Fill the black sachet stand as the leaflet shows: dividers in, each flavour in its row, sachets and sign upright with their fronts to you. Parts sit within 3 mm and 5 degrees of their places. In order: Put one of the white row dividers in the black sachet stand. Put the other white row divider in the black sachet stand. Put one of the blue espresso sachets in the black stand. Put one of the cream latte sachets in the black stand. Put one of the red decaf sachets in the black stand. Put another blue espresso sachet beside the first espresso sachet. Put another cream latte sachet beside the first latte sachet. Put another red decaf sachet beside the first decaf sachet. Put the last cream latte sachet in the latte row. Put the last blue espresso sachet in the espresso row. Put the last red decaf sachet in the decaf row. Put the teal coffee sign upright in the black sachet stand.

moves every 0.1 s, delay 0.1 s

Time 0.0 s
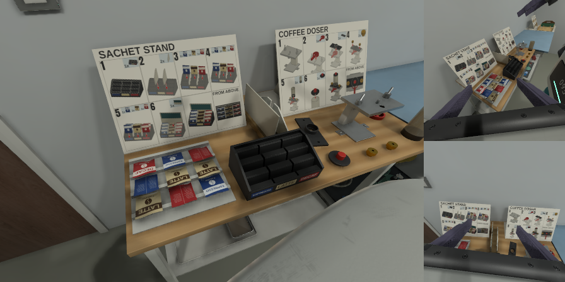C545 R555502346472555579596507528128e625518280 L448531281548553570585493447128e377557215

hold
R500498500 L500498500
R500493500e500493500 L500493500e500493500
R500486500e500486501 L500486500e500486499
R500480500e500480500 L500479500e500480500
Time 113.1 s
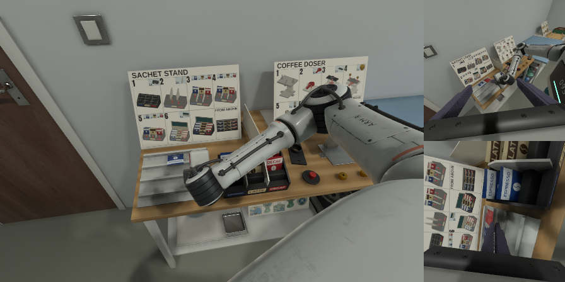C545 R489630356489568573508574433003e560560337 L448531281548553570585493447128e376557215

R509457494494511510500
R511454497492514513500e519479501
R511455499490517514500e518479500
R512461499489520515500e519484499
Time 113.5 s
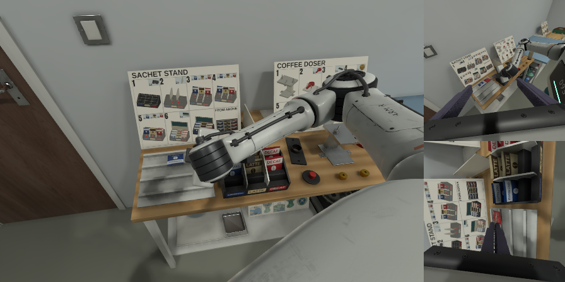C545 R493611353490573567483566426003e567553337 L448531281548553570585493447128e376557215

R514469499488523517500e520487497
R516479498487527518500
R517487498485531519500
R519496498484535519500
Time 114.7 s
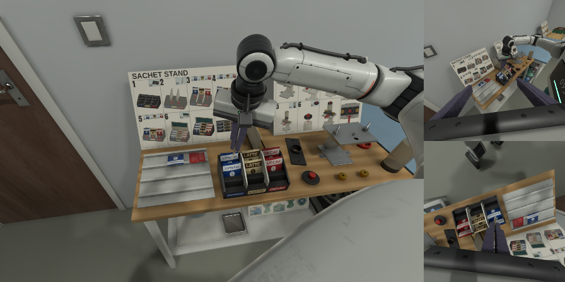C544 R518601349498599515408493540003e592548329 L448532281548553570585493447128e376557214

R522503496486545500500
R522503496486543497500
R520504497488540496500
R517509497491533496500
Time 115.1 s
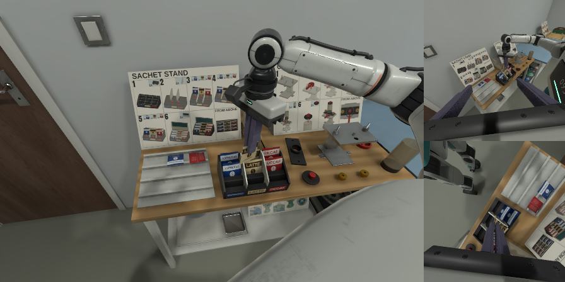C545 R528602347502600493454507588003e596548326 L448532281548553570585493447128e377557214

R515514498493524496500
R512519499496514497500
R508521499499506498500
R505517500
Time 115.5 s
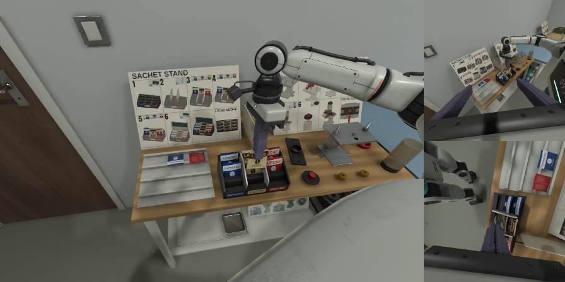C545 R534609346503598483485517597003e598549324 L448532281548553570585493447128e377557214

R504511500500500500500
R502505500
hold
hold
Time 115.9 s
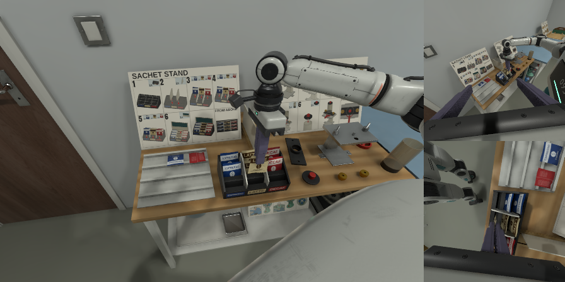C545 R535613346503598483485517597003e600550323 L448532281548553570585493447128e376557214

hold
hold
R500502500
R499506500500500499500
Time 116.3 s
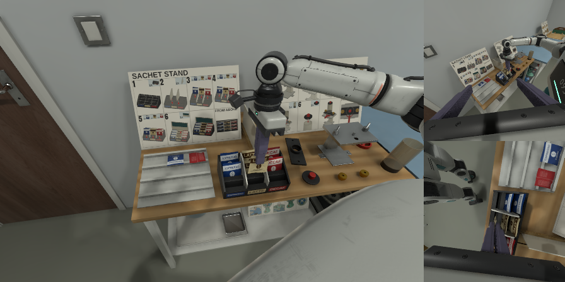C545 R535613346503598483485517597003e600550323 L448532281548553570585493447128e377557214

R499511500
R499515500500500499500
R500518499500500499500e497502502
R500521499e499502501
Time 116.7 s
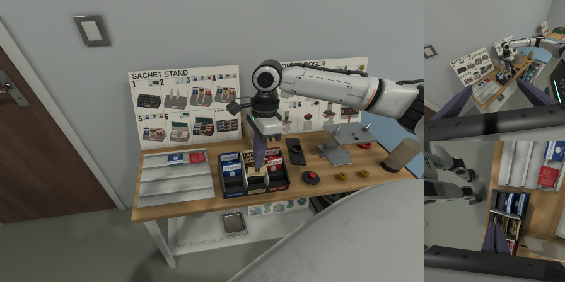C544 R535619346504598483485518597003e599551323 L448532281548553570585493447128e377557214

R500519500
R500517499
R500515498
R500514497
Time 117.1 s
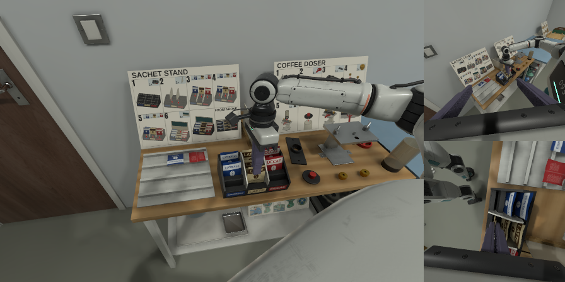C545 R535627346505598483486518597003e598552324 L448531281548553570585493447128e376556215

R501510498
R500506499
R500503500
R500501500
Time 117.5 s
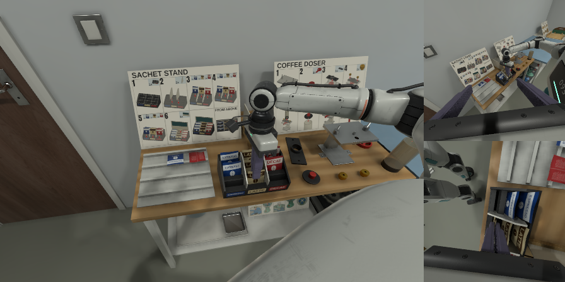C545 R535631345505598483486518597003e598553323 L448531281548553570585493447128e376556215

hold
hold
R500500500500500500510
hold
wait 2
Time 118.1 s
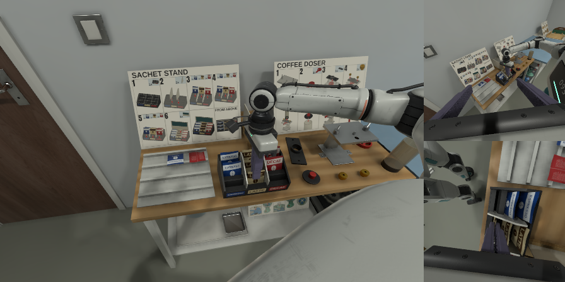C545 R535631345505598483486518597007e598554323 L448531281548553570585493447128e376556215

hold
hold
hold
hold
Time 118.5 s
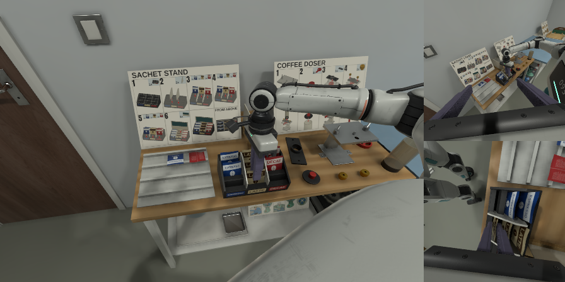C545 R535631345505598483486518597013e598554323 L448531281548553570585493447128e376556215

R500495501
R499486502
R498477504501499500500
R496470506501496501500
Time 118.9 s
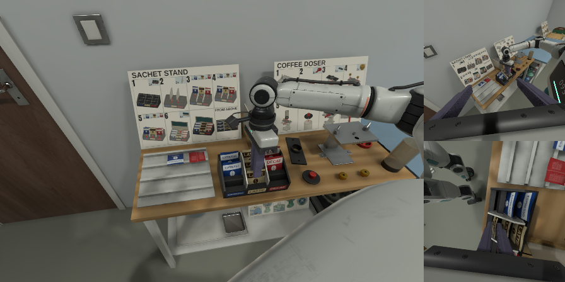C545 R535626345505598483485518597013e598553323 L448531281548553570585493447128e376556215

R490471507503489502509
R483478506506480503500
R476486506508470504500
R471492507511461504500
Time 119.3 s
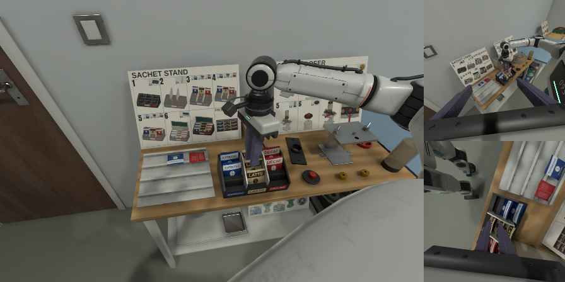C545 R529615348504600491462510592023e596551325 L448531281548553570585493447128e376556215

R467496507513456503500e482500510
R466497507513455500500
R466497507514455498500
R466498507514455496500
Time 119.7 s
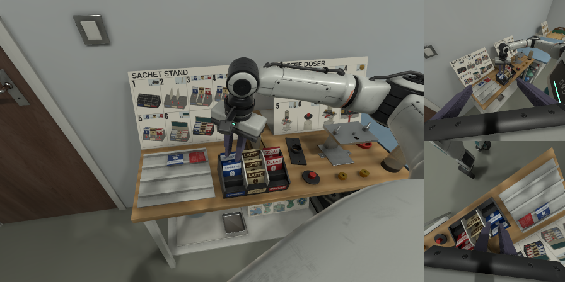C544 R514613352501599512412495548022e589552330 L448531281548553570585493447128e376557215

R466500507515455493500
R466503507516456491500e473500510
R466505506516457488500
R467508506516458485500
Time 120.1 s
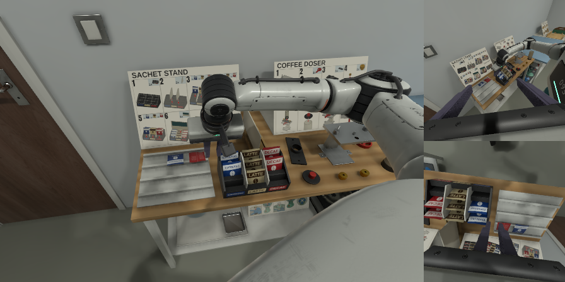C544 R499614355497594535402504480022e578553334 L448531281548553570585493447128e376556215

R466511506516459483500
R466513506517460482500
R466513506518461480500e465500504
R467514506518462477500e462496503
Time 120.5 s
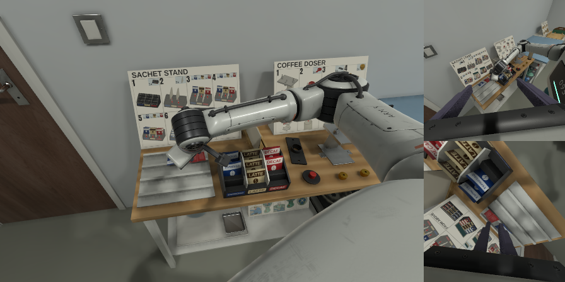C545 R484619358493584554438539432022e563554338 L448531281548553570585493447128e376556215

R468514506517466476500
R471515506516470477500
R477517506514477481500
R484520506509485487500
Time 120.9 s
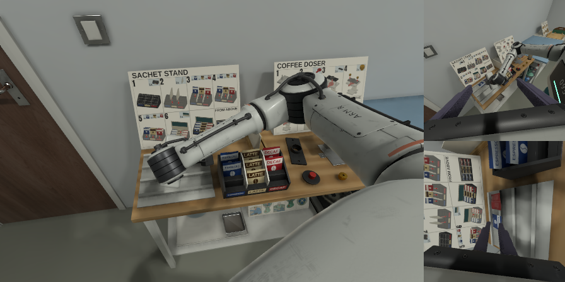C545 R470626361490570570495570429022e546554338 L448531281548553570585493447128e377557215

R491519504505492492500
R497514503502497497500
R499509502
hold
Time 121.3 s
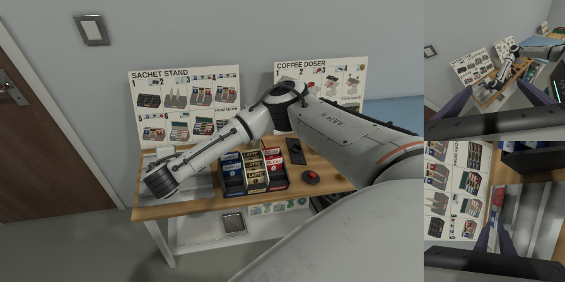C545 R467633363490566574510575434022e538558336 L448531281548553570585493447128e377557215

hold
hold
R501502500
R501506501
R501511502
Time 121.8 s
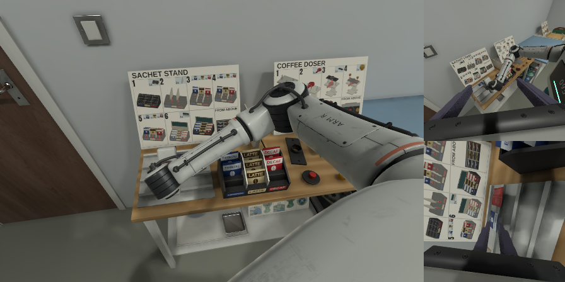C544 R467634363489567574509575434022e538558336 L448531281548553570585493447128e376557215

R500514503
R500511506e498502499
R500505508
R499499509
